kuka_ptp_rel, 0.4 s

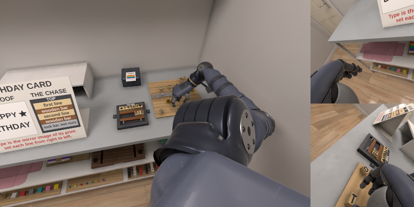R joints -38 43 54 88 91 -87 -81, 235 -583 63, 0 0 -100, 73 68 0, 21, tips 16 22 124, 16 72 125, 6 43 74, -10 40 66, -22 39 60. L joints 57 46 -70 95 38 -62 54, 611 227 99, 0 0 -100, -100 0 0, 96, tips 15 12 123, 21 -106 124, 4 -106 125, -13 -107 122, -28 -104 102. Torso joints 794. Base. Head -60 48. Camera 89 -68 653, 33 -58 -75, -87 -50 0

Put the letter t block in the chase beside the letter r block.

R: PTP_REL {A1 1.12, A2 -0.78, A3 -2.09, A4 -2.04, A5 -0.91, A6 1.37, A7 -2.18}
R: GRIP(21.0)
